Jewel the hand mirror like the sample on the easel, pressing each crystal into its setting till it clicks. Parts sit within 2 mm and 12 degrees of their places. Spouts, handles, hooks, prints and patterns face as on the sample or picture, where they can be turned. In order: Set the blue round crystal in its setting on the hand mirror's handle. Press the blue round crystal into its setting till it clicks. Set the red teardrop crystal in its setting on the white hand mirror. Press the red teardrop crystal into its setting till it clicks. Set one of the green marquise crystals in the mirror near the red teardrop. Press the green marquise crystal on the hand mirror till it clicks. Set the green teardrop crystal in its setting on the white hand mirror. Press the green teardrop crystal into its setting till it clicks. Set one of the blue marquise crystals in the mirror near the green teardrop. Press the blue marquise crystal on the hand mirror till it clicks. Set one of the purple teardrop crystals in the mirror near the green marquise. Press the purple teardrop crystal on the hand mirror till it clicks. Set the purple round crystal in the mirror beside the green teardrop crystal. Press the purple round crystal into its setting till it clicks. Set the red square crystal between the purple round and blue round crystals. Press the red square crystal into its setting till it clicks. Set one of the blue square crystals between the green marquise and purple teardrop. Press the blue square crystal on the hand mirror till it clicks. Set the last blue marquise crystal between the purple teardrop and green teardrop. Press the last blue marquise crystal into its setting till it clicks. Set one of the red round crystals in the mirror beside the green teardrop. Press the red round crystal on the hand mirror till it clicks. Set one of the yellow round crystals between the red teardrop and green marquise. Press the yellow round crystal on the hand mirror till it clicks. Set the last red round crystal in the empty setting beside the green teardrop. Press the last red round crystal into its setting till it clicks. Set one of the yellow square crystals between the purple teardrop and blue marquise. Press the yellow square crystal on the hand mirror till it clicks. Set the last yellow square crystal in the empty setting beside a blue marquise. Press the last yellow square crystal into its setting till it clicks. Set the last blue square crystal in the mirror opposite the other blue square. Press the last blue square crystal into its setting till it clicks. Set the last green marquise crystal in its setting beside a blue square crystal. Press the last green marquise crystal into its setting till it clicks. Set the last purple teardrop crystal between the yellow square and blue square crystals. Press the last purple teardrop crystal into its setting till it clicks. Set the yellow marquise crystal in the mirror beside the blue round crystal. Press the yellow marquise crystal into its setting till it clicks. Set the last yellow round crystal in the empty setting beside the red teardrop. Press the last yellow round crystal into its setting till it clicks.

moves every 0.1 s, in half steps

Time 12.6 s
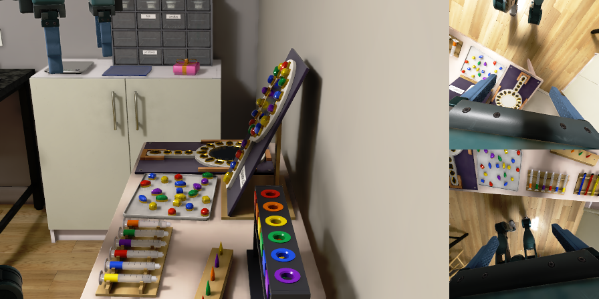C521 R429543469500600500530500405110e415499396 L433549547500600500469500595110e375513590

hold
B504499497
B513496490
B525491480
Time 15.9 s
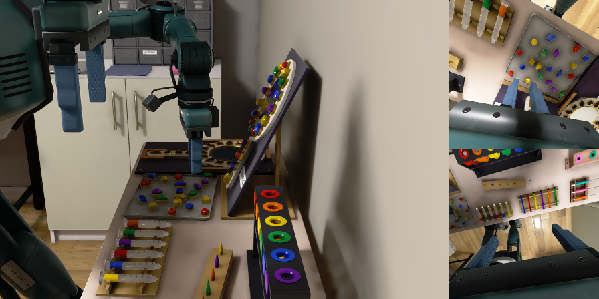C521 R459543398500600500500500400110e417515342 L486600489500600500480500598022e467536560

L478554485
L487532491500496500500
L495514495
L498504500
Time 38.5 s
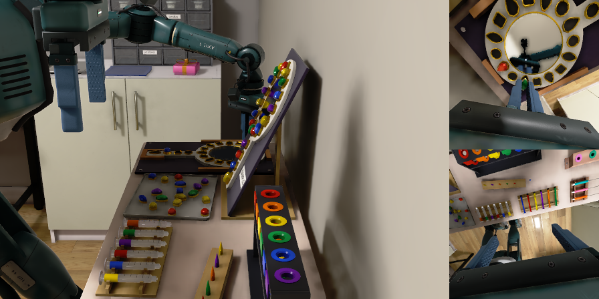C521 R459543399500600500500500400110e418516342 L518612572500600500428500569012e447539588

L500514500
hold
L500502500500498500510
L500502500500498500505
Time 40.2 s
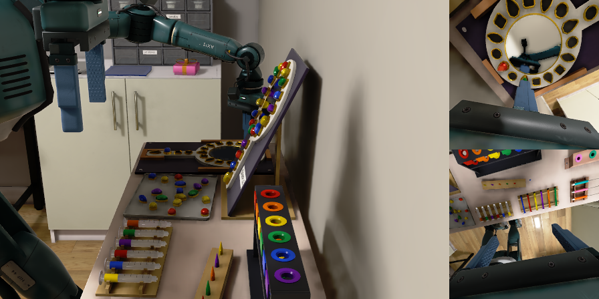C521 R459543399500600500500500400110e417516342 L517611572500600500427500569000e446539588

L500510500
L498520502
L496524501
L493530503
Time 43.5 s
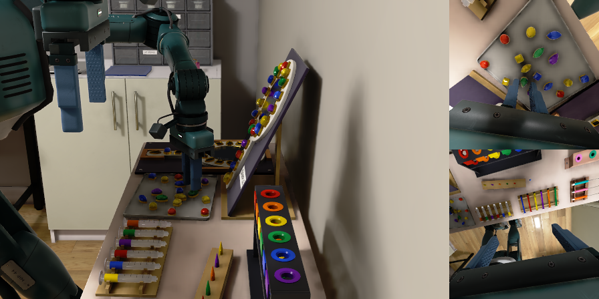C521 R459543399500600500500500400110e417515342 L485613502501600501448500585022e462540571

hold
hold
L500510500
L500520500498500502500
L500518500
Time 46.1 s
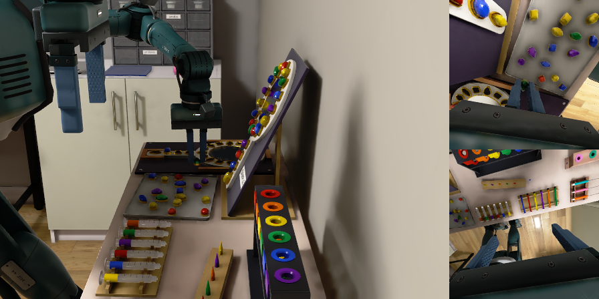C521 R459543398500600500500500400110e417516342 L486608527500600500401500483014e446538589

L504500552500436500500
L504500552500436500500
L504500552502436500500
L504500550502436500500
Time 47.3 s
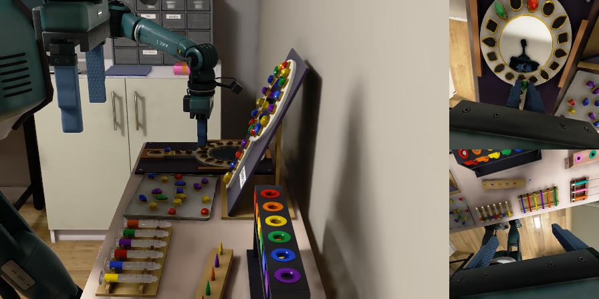C521 R459543399500600500500500400110e417515342 L488610558500600500495500400014e428538600

L500502508502488498500
hold
hold
L500510500498502502500
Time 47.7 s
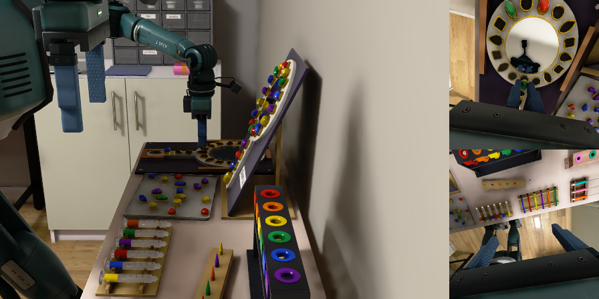C521 R459543398500600500500500400110e417515342 L488610559501600501501501400014e427538600

L502518500
L502518500
L500514500
hold
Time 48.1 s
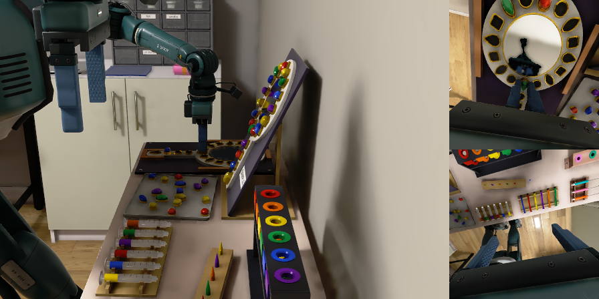C521 R459543398500600500500500400110e417515342 L488614560500600500500500400014e428539600

L500504500500500502510
L500502500500500502506
hold
hold
L500498500
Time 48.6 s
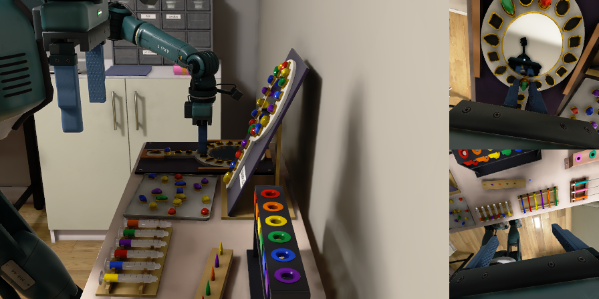C521 R459543398500600500500500400110e417515342 L488614559499600500500500400020e428539600

L498492500
L498484500
L498486500
L498494500
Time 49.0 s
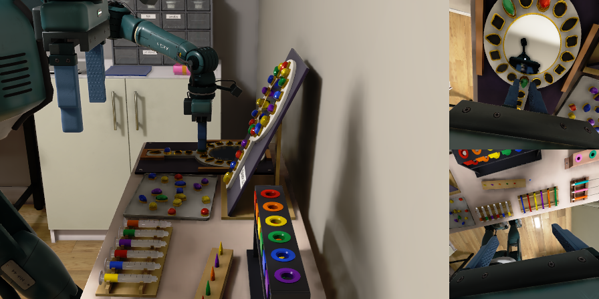C521 R459543398500600500500500400110e417515342 L488612559499600500500500400020e428539600

L498498500
hold
L500500500
L500500500500500500480
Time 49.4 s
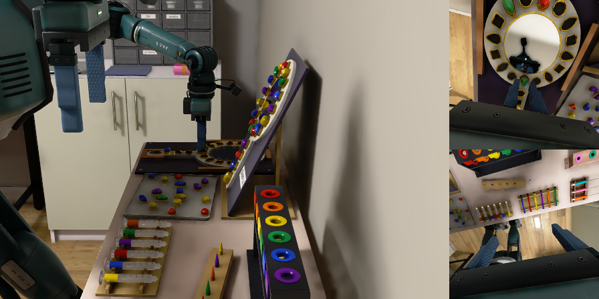C521 R459543398500600500500500400110e417515342 L487611559499600500500500400019e428539600

hold
hold
hold
L500502500
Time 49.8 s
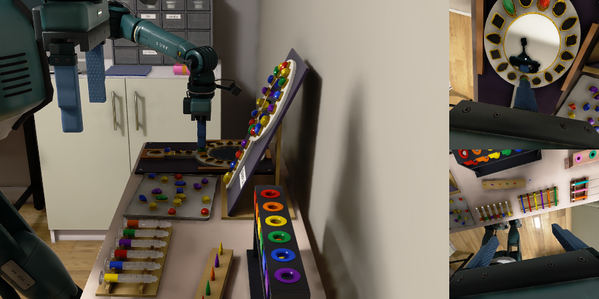C521 R459543398500600500500500400110e417515342 L487611559499600500500500400000e427539600

L500510502
L498518502
L496520501
L494526501
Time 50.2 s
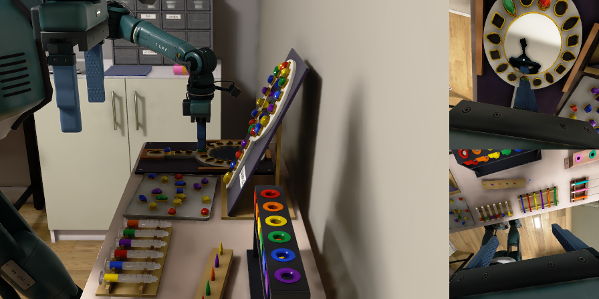C521 R459543398500600500500500400110e417515342 L487612560500600500500500400000e427539600

L493530503
L493534503
hold
hold
L496524501
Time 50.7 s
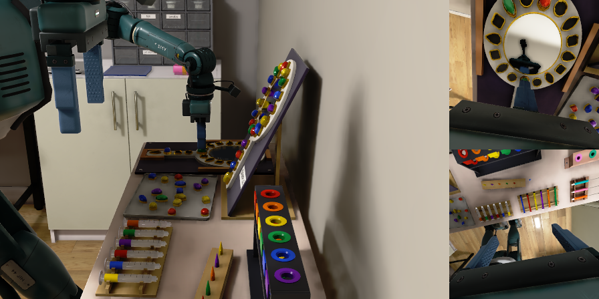C521 R458543398500600500500500400110e417515342 L487612560501600500500500400000e427539600

L498514500
L498506500
L500500498
L500490498
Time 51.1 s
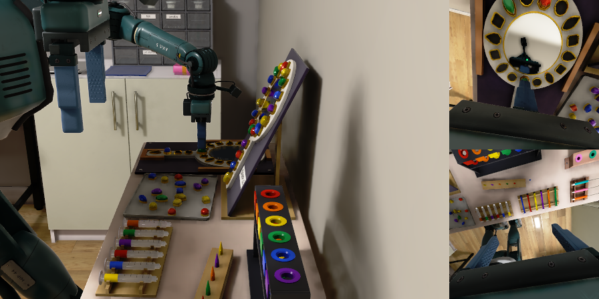C521 R459543399500600500500500400110e417515342 L487612559499600500500500400000e428539600

L501480496500500500522
L497478485
L492482470
L486490446
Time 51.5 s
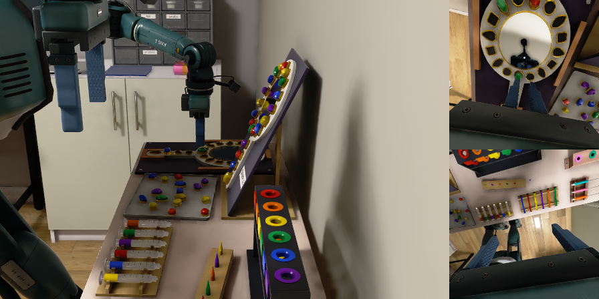C521 R459543399500600500500500400110e417515342 L486608555499600500500500400022e428538600

L482498427e531494486
L480502410
L477500401
L476502399500498500500
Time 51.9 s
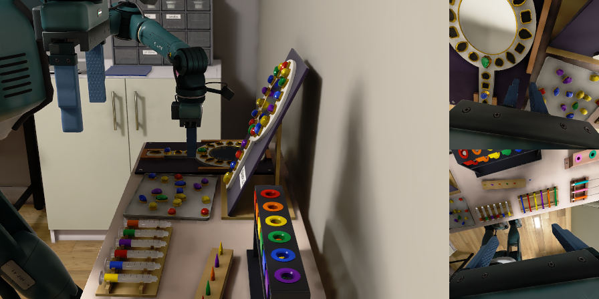C521 R459543398500600500500500400110e417515342 L482608534499600500500500400022e438538595

L477504401
L479512412
L483520425
L488520449
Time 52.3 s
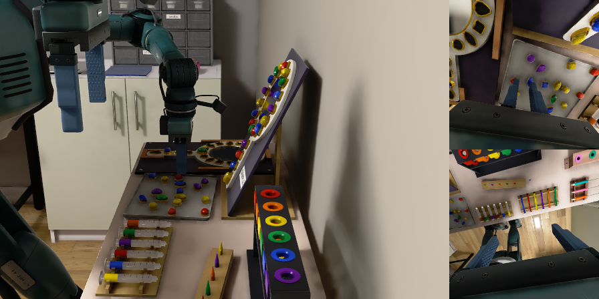C521 R459543398500600500500500400110e417515342 L478611516500600501501501400022e450541585

L492516470
L497510487
L501504496
hold
L500500500
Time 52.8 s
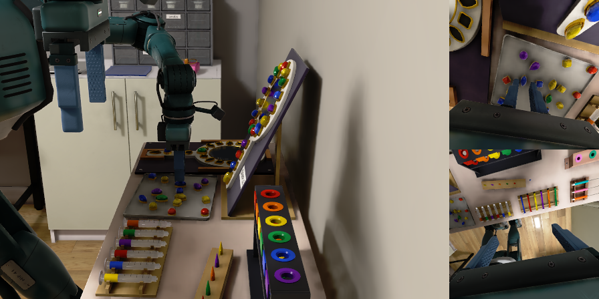C521 R459543399500600500500500400110e417515342 L477613514500600500501500400022e452543582

hold
hold
hold
L498500502
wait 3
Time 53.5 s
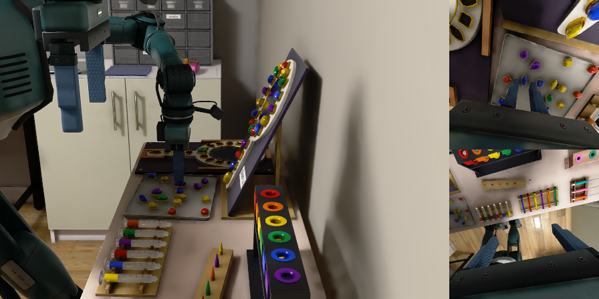C521 R459543398500600500500500400110e417515342 L477613514500600500501500400022e452543583

L502510500500498498500
L502520500
L500518500
L500512500
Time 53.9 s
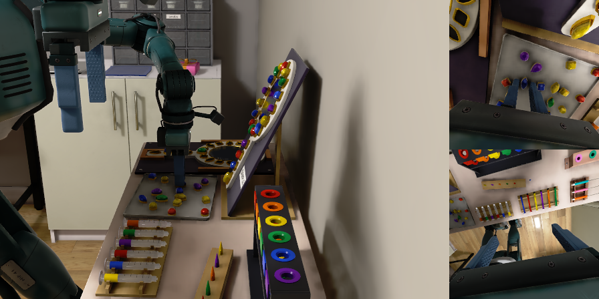C521 R459543399500600500500500400110e417515342 L477616514501600501502501400022e452545582

L500508500e502496498
L500504500500500500478
hold
L500500500
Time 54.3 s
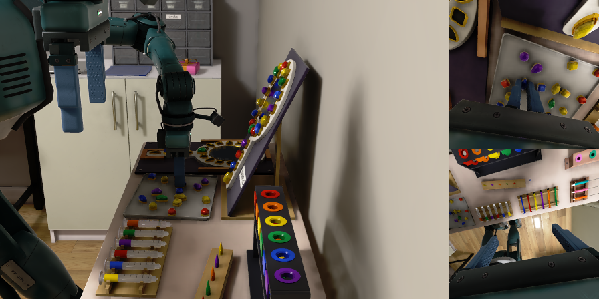C521 R459543398500600500500500400110e417515342 L477617514501600501502501400012e452544582

hold
L500498500
L500488500
L502478502500498500500
L507470514500488500500
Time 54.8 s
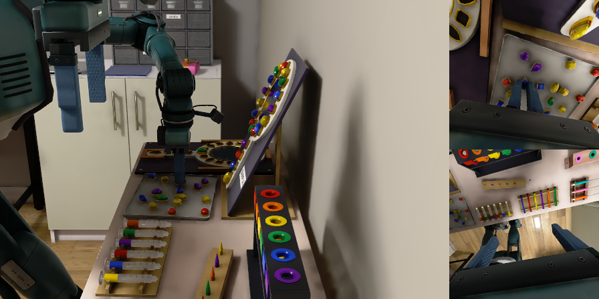C521 R459543398500600500500500400110e417515342 L477614514501600501503501400012e452543583

L514466529500476500500
L524472552500460500500
L535482570500448500500
L540492584500444500500
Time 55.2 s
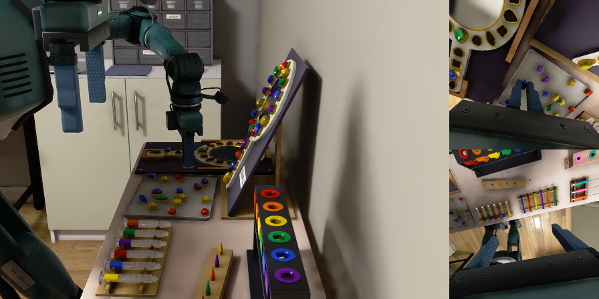C521 R459543398500600500500500400110e417515342 L482608525500600500531500405012e446540589

L543500590500444500500
L540506584500450500500
L535510570500458500500
L523510548500468500500
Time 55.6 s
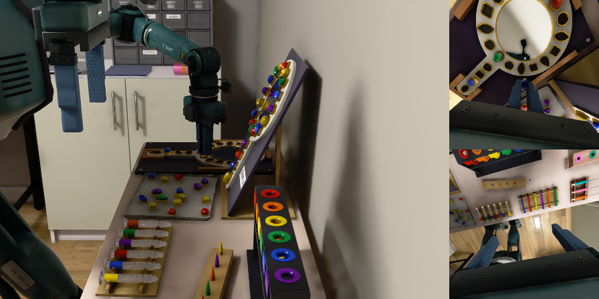C521 R459543399500600500500500400110e417515342 L491609543500600500564500423012e438540594

L514508529502478500500
L505504513e500496500
Le502492498
L500500500
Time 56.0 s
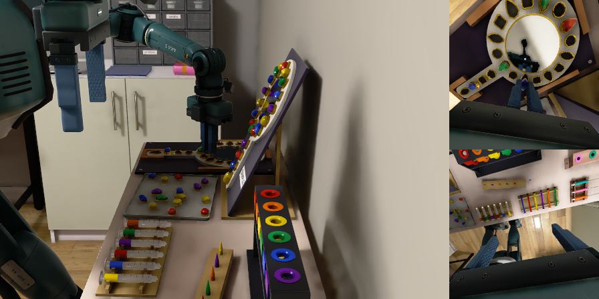C521 R459543399500600500500500400110e417515342 L492610547500600501571501430012e437540595

hold
L500502500
L500510500498500500500
L500516500
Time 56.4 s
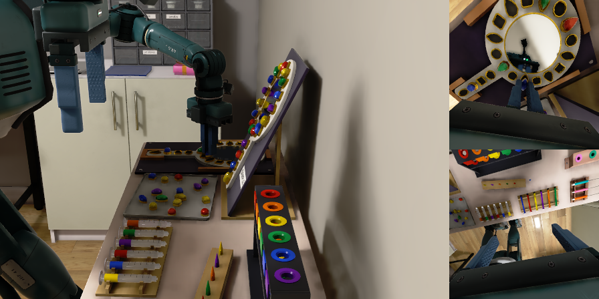C521 R459543398500600500500500400110e417515342 L492612547500600500571500430012e437540595

L500518500
L502514498
hold
L500502500500500500510
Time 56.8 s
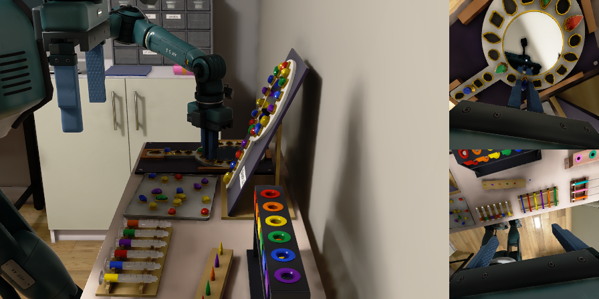C521 R459543398500600500500500400110e417515342 L493614547500600500571500430012e438541594

L500502500500500500505
hold
hold
L500498500
L500490500
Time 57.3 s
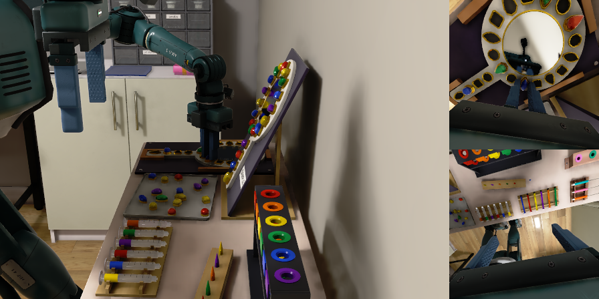C521 R459543399500600500500500400110e417515342 L493614547500600500571500430017e438541594

L500484500
L500488500
L500494500
hold
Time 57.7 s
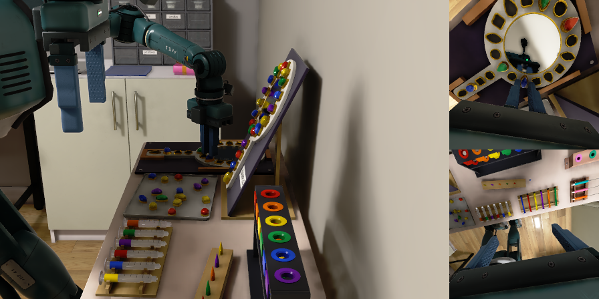C521 R459543399500600500500500400110e417515342 L493612547500600500571500430017e438540595

hold
L502500500500500500483
hold
L500500500
hold
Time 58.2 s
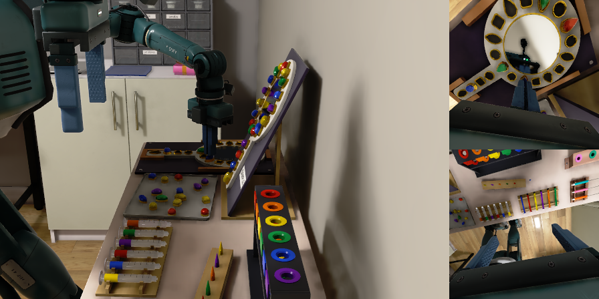C521 R459543399500600500500500400110e417515342 L493611547500600500571500430000e438540595

hold
L498508500
L498518502
L496520501
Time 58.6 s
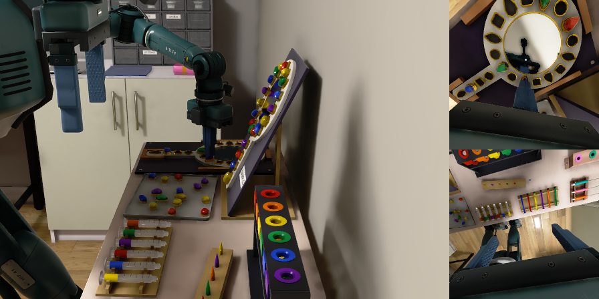C521 R459543398500600500500500400110e417515342 L493612547500600500571500430000e438540595

L495528503
L493532503
L493534503
hold
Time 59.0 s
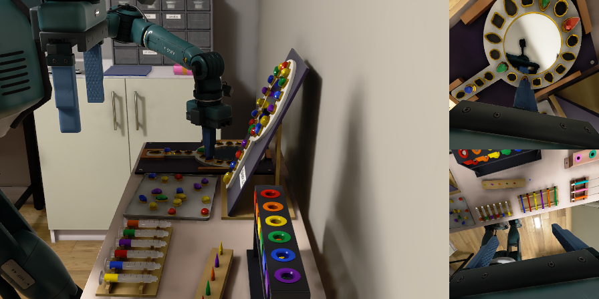C521 R458543398500600500500500400110e417515342 L493612547502600500571499430000e437541595

hold
L495524503
L498514502
L500506500
L500500500
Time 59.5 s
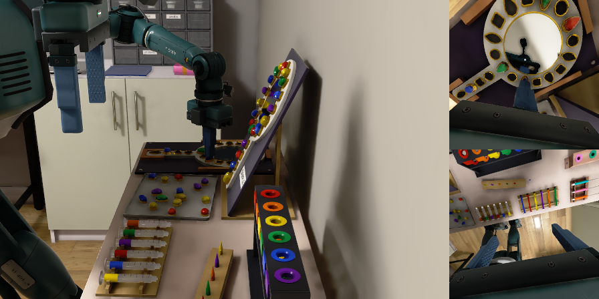C521 R459543398500600500500500400110e417515342 L493612547500600500571500430000e437541595

L500490500
L500480498500500500528
L499478484
L495482466
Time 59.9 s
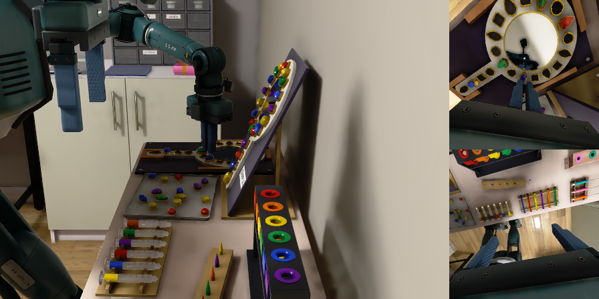C521 R459543399500600500500500400110e417515342 L492609544500600500571500430012e438540594

L490490441
L485498422500498500500e540500472
L483502405e551502461
L483502401500498500500e554504454
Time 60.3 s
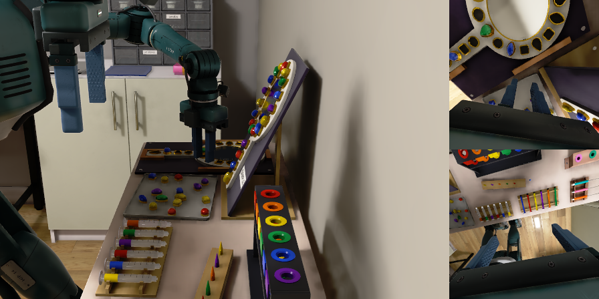C521 R459543398500600500500500400110e417515342 L489608526500600500572500430028e446540588

L484512409500498500500
L485520422500498500500
L489522445
L495518466
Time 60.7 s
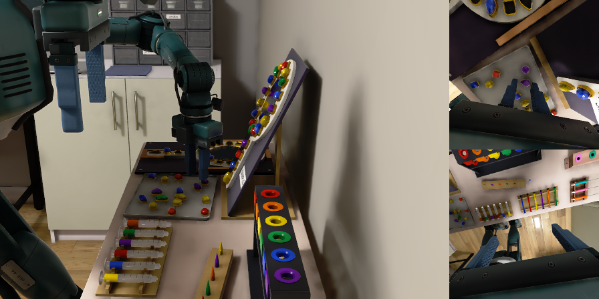C521 R459543398500600500500500400110e417515342 L487612511500600501573500431028e456543579

L499510485
hold
L500500500
hold
L500502500
L500510502
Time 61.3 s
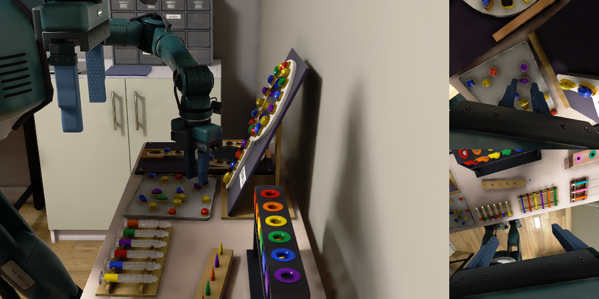C521 R459543398500600500500500400110e417515342 L487613510500600501573500431028e457544577

L500518502
L500518500
L500514500
L500508500
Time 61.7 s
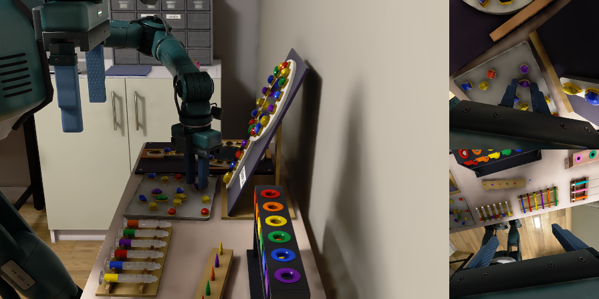C521 R459543398500600500500500400110e417515342 L487616510500600501573500431028e457545577

L500504500500500500472
hold
hold
hold
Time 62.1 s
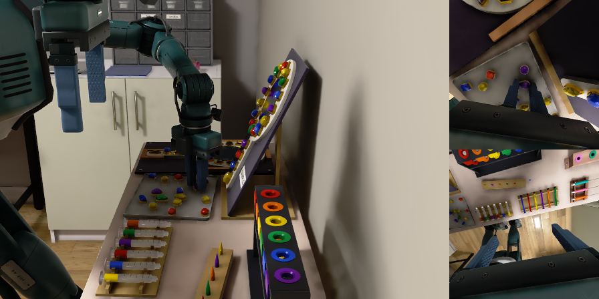C521 R459543398500600500500500400110e417515342 L487617511500600501573500431021e457546577

L500498500
L500488500
L502476502
L505470517500508500500
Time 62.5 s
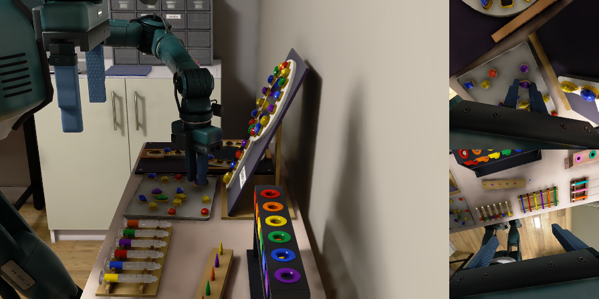C521 R459543398500600500500500400110e417515342 L487613511500600500572500431021e456545577

L510468539500516500500
L517472565500526500500
L525480587500534500500
L530490604500538500500
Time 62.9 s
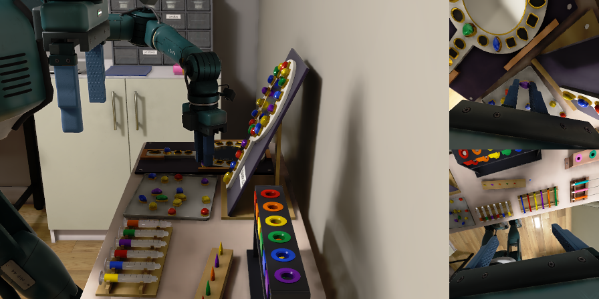C521 R459543398500600500500500400110e417515342 L491608527500600500555500417021e449541585

L534498615500538500500e450486543
L535500617502538500500e451486539
L535500619502538500500e457490532
L533502619500538500500
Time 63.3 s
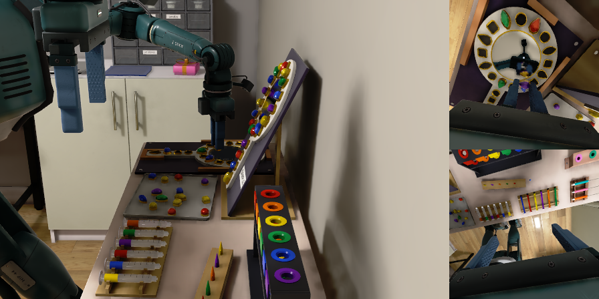C521 R459543398500600500500500400110e417516342 L498608553500600500530500405021e439538594

L533502617500538500500
L530504604502536498500
L524510584502530498500
L516510560500522500500
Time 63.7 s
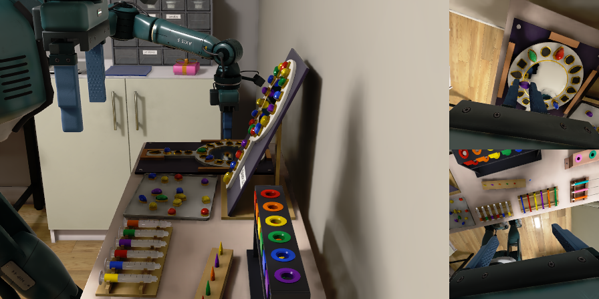C521 R459543398500600500500500400110e418516343 L504609574500600500506500400021e434539597

L511508537500514500500
L507506518502508498500
hold
L500500500500500500500
hold
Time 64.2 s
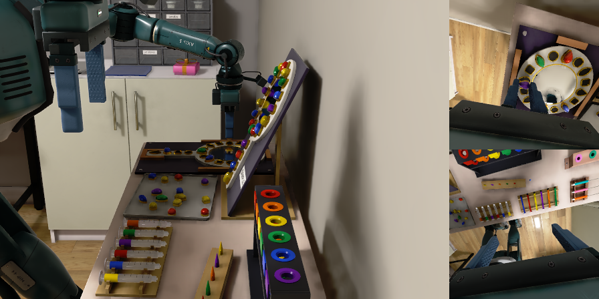C521 R459543398500600500500500400110e418516343 L505610577500600501501501400021e434539597

hold
L500508498
L500516498
L498518500
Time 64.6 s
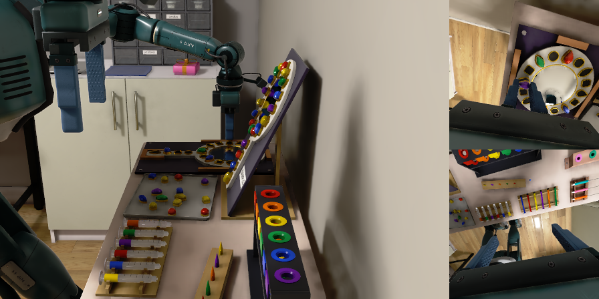C521 R459543398500600500500500400110e418516343 L505612577500600500501500400021e435540596

L498514500
L500508500498500500500
L500502500498500502510
L500500500500500500505
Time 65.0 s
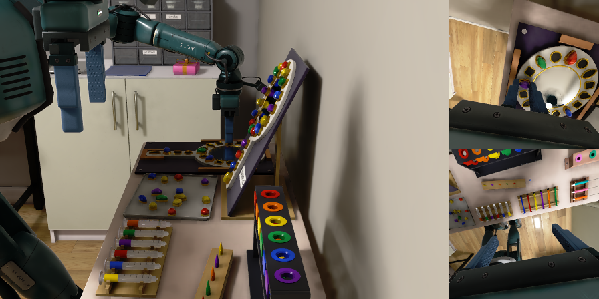C521 R459543398500600500500500400110e418516343 L505614577500600500501500400022e435541596

hold
hold
L500498500
L500492500
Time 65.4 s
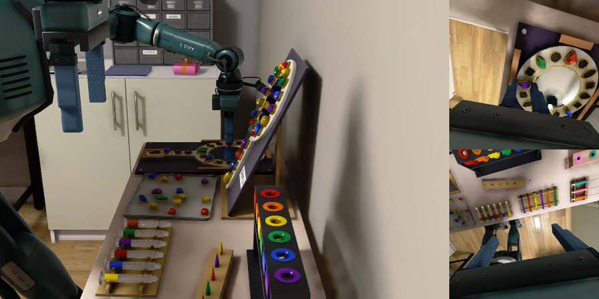C521 R459543399500600500500500400110e418516343 L505614577500600500501500400026e435541596

L500484500
L500486500
hold
L500498500
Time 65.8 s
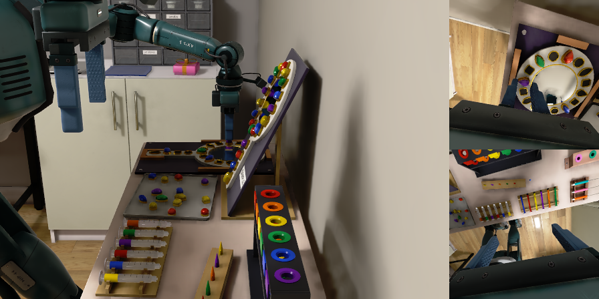C521 R459543398500600500500500400110e418516343 L505611577500600500501500400026e434540597

L500500500500500502474
hold
L500500500500500500500
L500500500
